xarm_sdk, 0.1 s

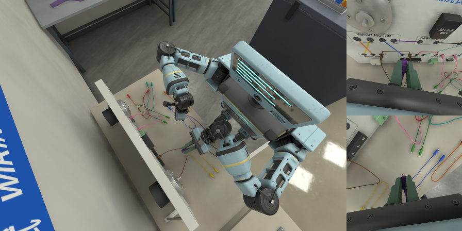R 387 -233 243, 14 -10 -98, -54 -84 0, 11. L 485 -34 364, 72 -18 -67, -24 -97 0, 11. Base. Camera 606 41 1133, -22 -30 -93, -80 60 -1
right.set_servo_cartesian([386.6, -232.7, 243.2, 179.8, -10.0, -32.9])
right.set_gripper_position(88)
left.set_servo_cartesian([485.0, -33.7, 363.8, 180.0, -48.1, -13.6])
left.set_gripper_position(87)
base.move(0.0, 0.0, 0.0)

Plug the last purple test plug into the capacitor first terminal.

right.set_servo_cartesian([412.2, -231.4, 251.7, 179.7, -20.2, -24.4])
right.set_gripper_position(1)
left.set_servo_cartesian([493.8, -28.9, 343.8, 180.0, -48.1, -10.1])
left.set_gripper_position(0)
base.move(0.0, -0.1, 0.0)
